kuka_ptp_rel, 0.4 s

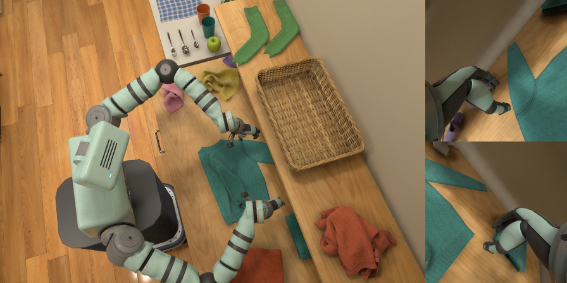R joints 66 57 -42 95 79 -87 65, 627 -227 908, 0 0 -100, 99 11 0, 34, tips 13 16 105, 18 63 105, 3 62 105. L joints 111 46 -99 88 88 -65 91, 631 75 925, -1 0 -100, -100 7 1, 45, tips 12 -11 104, 18 -68 105, 3 -68 105. Torso joints 185. Base. Camera 384 -383 2130, 7 37 -93, 96 -28 -4

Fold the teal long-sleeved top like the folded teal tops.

R: PTP_REL {A1 -0.94, A2 -3.78, A3 -1.64, A4 -2.49, A5 -4.63, A6 2.39, A7 0.02}
R: GRIP(34.2)
L: PTP_REL {A1 -4.96, A2 -11.80, A3 0.73, A4 -18.31, A5 -0.28, A6 2.54, A7 -4.40}
